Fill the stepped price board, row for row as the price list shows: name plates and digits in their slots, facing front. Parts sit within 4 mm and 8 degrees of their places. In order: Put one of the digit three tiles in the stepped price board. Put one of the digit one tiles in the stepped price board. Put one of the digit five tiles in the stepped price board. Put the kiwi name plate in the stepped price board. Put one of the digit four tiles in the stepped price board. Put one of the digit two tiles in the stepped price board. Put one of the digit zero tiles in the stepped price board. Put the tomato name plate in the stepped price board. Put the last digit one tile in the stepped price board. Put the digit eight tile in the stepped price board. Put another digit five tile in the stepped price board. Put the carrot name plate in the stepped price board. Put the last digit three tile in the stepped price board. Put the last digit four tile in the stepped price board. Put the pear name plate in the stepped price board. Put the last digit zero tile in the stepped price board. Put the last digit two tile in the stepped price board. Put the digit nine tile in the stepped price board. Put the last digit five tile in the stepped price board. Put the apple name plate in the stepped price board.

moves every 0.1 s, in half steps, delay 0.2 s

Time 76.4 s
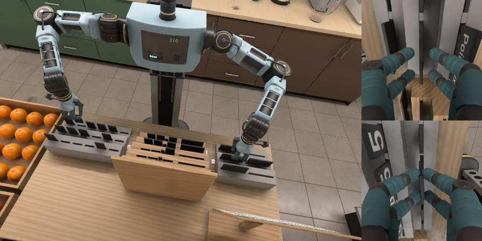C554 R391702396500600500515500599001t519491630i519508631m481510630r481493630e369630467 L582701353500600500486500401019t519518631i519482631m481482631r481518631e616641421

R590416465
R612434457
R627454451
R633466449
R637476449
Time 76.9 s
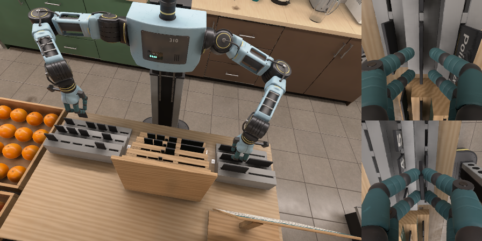C554 R406684390500600500515500599000t519491630i519508631m481509630r481493630e368627458 L582701353500600500486500401019t519518631i519482631m481482631r481518631e616641421

R639484449e542456352
R639488449e556462353
R639490447e572462357
R639492447
R639492447498500498500
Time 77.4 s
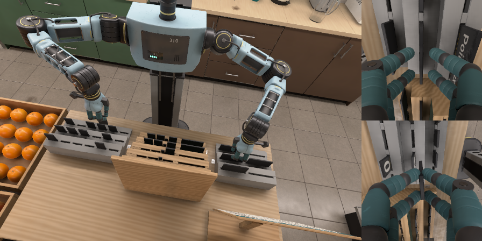C554 R433680379499600501514499599000t519491630i519508631m481509630r481493630e373619430 L582701353500600500486500401019t519518631i519482631m481482631r481518631e616640421

R639492447
R639492447e611486397
R639494447e617488409
R639494449
R635500449
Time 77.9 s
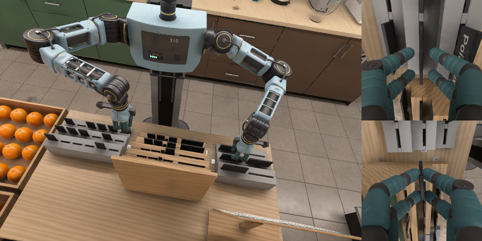C554 R460678367499600501514499599000t519491630i519508631m481509630r481493630e391615404 L582701353500600500486500401019t519518631i519482631m481482631r481518631e616640421

R626506453
R606518461
R584526469
R554530479
R530530488e538512490
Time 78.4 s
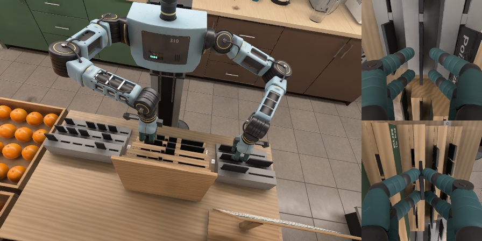C554 R485680357499600501514499599000t519491630i519508631m481509630r481493630e415615390 L582701353500600500486500401019t519518631i519482631m481482631r481518631e616640421

R512520494
R504510500
hold
hold
R498500502
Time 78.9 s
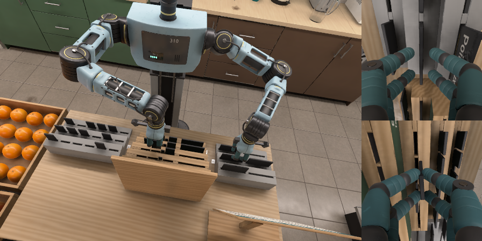C554 R491684354500600500514500599000t519491630i519508631m481509630r481493630e422617388 L582701353500600500486500401019t519518631i519482631m481482631r481518631e616640421

hold
hold
hold
R496500502
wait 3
R496498502
R496500498502500500500
R496500494502502500500
R496502490504502500500
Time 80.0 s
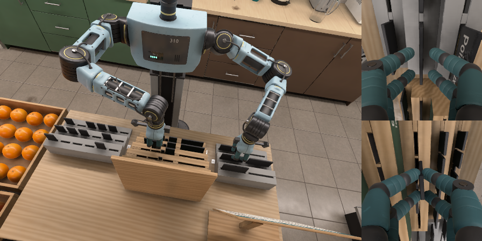C554 R490684354500600500514500599000t519491630i519508631m481509630r481493630e422617388 L582701353500600500486500401019t519518631i519482631m481482631r481518631e616640421

R496504490504504500500
R496508492
R498510496
R498512500
R498512502t500510496i500482490m500482491
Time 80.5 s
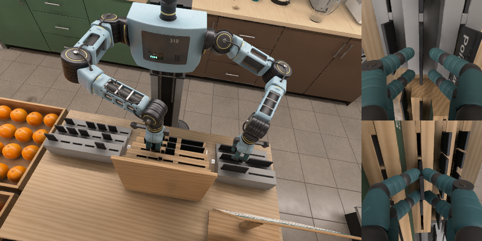C554 R490685352500600503516497599000t519491630i519508631m481509630r481493630e423619388 L582701353500600500486500401019t519518631i519482631m481482631r481518631e616640421

R498514502
R498514502
R498514502
R498514502
R498512502
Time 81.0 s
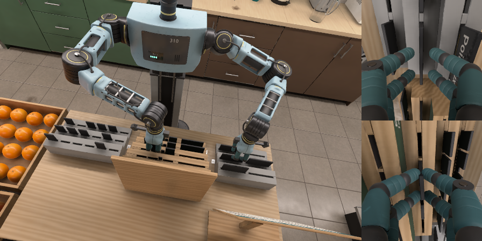C554 R490688352500600503516497599000t519491630i519507630m481509630r481493630e424620388 L582701353500600500486500401019t519518631i519482631m481482631r481518631e616640421

R498510502
hold
hold
hold
hold
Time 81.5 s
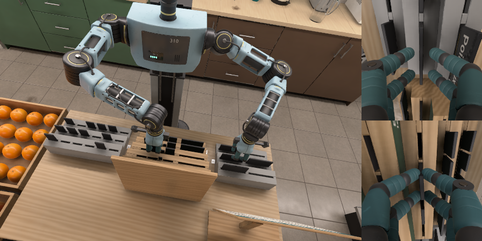C554 R490690352500600503516497599000t519491630i519507630m481509630r481493630e424621387 L582701353500600500486500401019t519518631i519482631m481482631r481518631e616640421

R496502504t500505498i500491496m500491496r500509496
R496504504t500501500i500501500m500499500r500499500 L498500502
R498500504t500498500i500502500m500502500r500498500
R498494504t500496500i500504500m500504500r500496500 L498502502
R498482504t500493500i500507500m500507500r500492500
R496470504t500494500i500507500m500507500r500492500 L498502502
R486456506m500504500r500495500 L498502504
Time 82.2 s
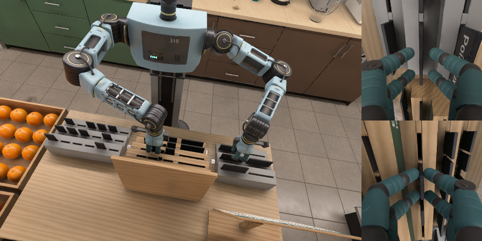C554 R490691352500600503516497599006t519488630i519510631m481512631r481490631e424621387 L582702353500600500486500401019t519518631i519482631m481482631r481518631e616640421

R470448510 L498504504
R438454519t500500501r500499500e442474517 L498504504
R406468527t500500501e412478529 L498504502
R378488533e392486541 L498504502
R364504537500498500500e383496553 L496506502
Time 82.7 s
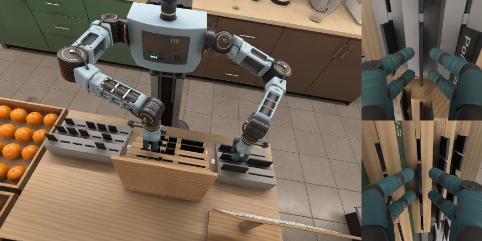C554 R486683353500600503516497599018t519483630i519517631m481517631r481483631e419618389 L582703353500600500486500401019t519518631i519482631m481482631r481518631e616641421

R358514540e383504563 L498508504
R358518541e387506573 L498508502
R358520542 L500508502
R358522542 L498508502
R356524540500498502500 L498506502
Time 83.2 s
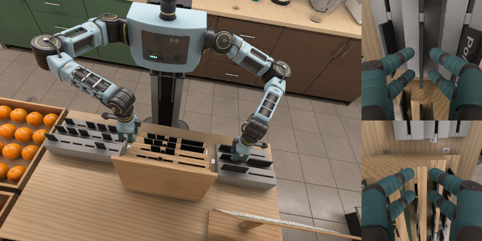C554 R461683360501600502516498599018t519483631i519517631m481517631r481482631e396616400 L582704353500600500486500401019t519518631i519482631m481482631r481518631e616641421

R356524540 L498506502500498498500
R356524542 L498506502
R356524542e437516609 L500506502
R358524541498500502500 L500506502
R358524539
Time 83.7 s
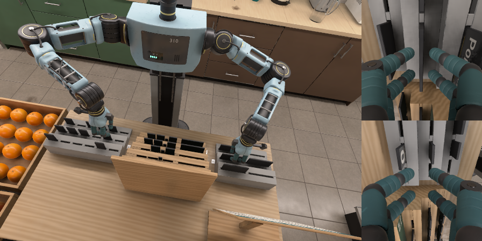C554 R433687368501600501515499599018t519483631i519517631m481517631r481482631e378620420 L582706353500600500486500401019t519518631i519482631m481482631r481518631e616642421

R358528540 L500504502
R360532539500498502500 L500504502
R370542537 L500504502
R386552533
R418562525 L500502502
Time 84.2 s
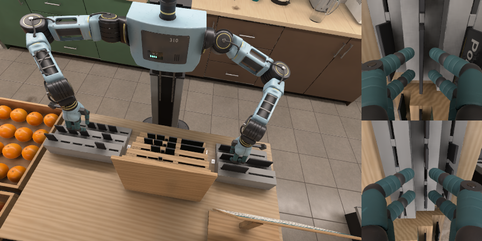C554 R405693376501600500514500599018t519483631i519517631m481517631r481482631e369624442 L582707353500600500486500401019t519518631i519482631m481482631r481518631e616642421

R450566517 L500502502
R476558508
R490544504 L500502502
R498526502
R500512504
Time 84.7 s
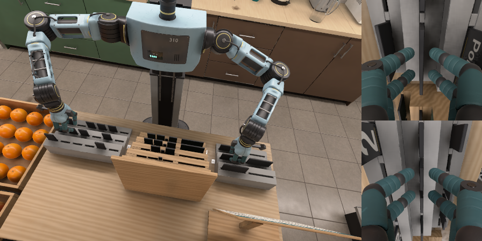C554 R389704380500600501514499599018t519483631i519517631m481517631r481482631e368627450 L582708353500600500486500401019t519518631i519482631m481482631r481518631e616642421

R500504504498500500500
hold
hold
hold
hold
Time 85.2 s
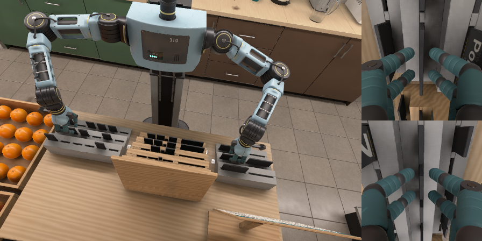C554 R388708380500600500514500599018t519483631i519517631m481517631r481482631e368627450 L581708353500600500486500401019t519518631i519482631m481482631r481518631e616642421

R502498502 L502500502
R504498500 L502500500
hold
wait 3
R500502502t500505500i500495500m500496501r500505500 L502502504t500496500i500505500m500505500r500495500
R500504504 L502504504
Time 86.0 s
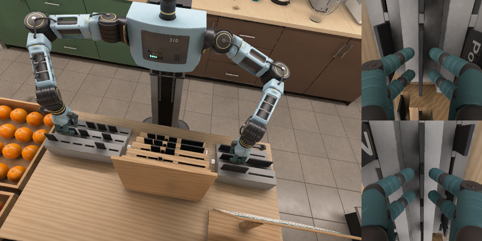C554 R389708380500600500514500599018t519483631i519517631m481517631r481482631e368627449 L582708353500600500486500401019t519518631i519482631m481482631r481518631e615642421

R500506504t500506500i500495500m500496500 L502506504500502500500t500496500i500505500m500505500r500495500
Rt500506500i500495500m500495500r500505500 Lt500496500i500505500m500505500r500495500
Rt500506500i500495500m500494500r500505500 Lt500496500i500505500m500505500r500495500
R502496500t500506500i500495500 L500498502t500496500i500505500m500505500r500495500
R502486500t500500499i500500499m500495500r500505500 L500494502t500496501i500505500m500505500r500494500
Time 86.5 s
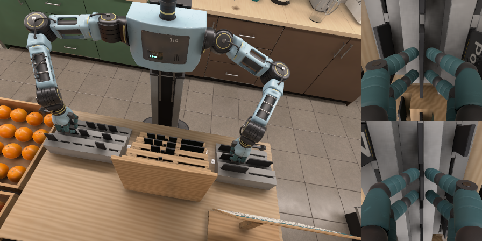C554 R389709380500600500514500599005t519490631i519511631m481512631r481488631e368627449 L582709353500600500486500401007t519512631i519489631m481489631r481511631e615643421

R502472502t500504498i500495498m500496498r500503499 L500486502t500499500i500503499m500504499r500496499
R500448502t500508496i500487494m500489494r500510495 L500476502t500495497i500510495m500511495r500489495
R500424502t500513494i500481491m500482491r500517491 L500464502t500490494i500517490m500518490r500482490
R502400502t500513494i500480490m500481490r500519490 L500452502t500489494i500519490m500520489r500480489
R508384500 L496442502
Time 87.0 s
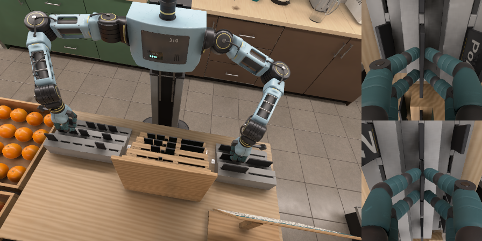C554 R389703380500600500514500599001t519492631i519510631m481509631r481491631e368627450 L582707353500600500486500401002t519509631i519492631m481491632r481509632e616642421

R530386496r500518491 L484432500500500502500i500517491
R558398487 L470428498
R592422479 L454428496
R616442473e513474420 L442436497
R630462469e519466406 L430444495500500502500
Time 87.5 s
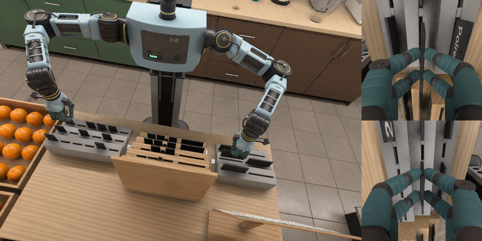C554 R394682379500600499514501599000t519493631i519510631m481508631r481492631e368625452 L579694353500600500486500401000t519509630i519492630m481492631r481508631e616640420

R636476469 L422454495500500504500
R640486469 L416462495
R642494468 L414468495
R644498466 L412472493502500504500
R644502466e571476385 L410476493
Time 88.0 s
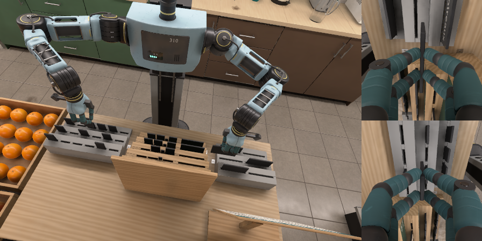C554 R420676372499600500514500599000t519493631i519510631m481508631r481492631e371619433 L564684351498600500486500401000t519509630i519492630m481492631r481508631e612642413

R644502466e581478389 L410480493e455504444
R644504468e589482395 L410484495500500502500e457494446
R644504468e597488401 L416488495e459486450
R642506468e605494409 L422494497500500504500e462488456
R636512469e607500421 L432500497e464494464
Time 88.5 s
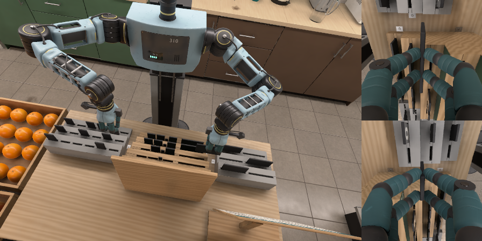C554 R448676364499600500514500599000t519493631i519510631m481508631r481492631e385614410 L546680350497600501486500401000t519509630i519492630m481492631r481508631e602645401

R628518471e603508433 L442506497500500504500
R608526477e591514447 L456514498
R584532483e574518461 L468518498
R554534489e550518475 L480518502
R530532494 L488514502
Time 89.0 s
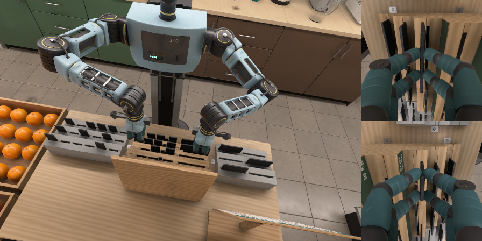C554 R474679358499600501514499599000t519493631i519510631m481508631r481492631e405614394 L534681349496600501486500401000t519509630i519492630m481492631r481508631e595644394

R514522498 L494508502
L496504502
hold
hold
hold
